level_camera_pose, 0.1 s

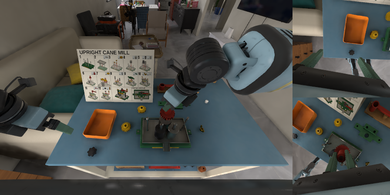R 85 314 240, -18 97 19, 71 0 71, 24. L -311 325 158, 2 99 16, 98 1 -18, 110. Base. Head 0 48. Camera 509, 0 74 67, 100 0 0
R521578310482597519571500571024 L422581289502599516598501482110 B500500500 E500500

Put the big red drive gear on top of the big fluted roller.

R522584310482597519571500570000
